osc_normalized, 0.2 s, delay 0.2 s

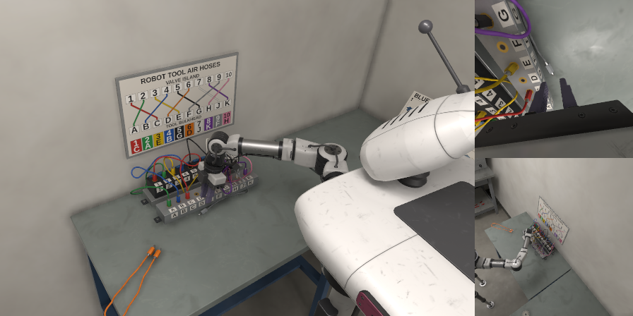R 785 119 88, -1 20 -98, -99 -12 -1, 24. Base. Camera -145 543 1025, 69 -40 -60, -46 -88 6

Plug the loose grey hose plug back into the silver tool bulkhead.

[-0.002, 0.056, -0.080, 0.257, 0.027, 0.000, 0.56, 0.000, 0.000, 0.000]
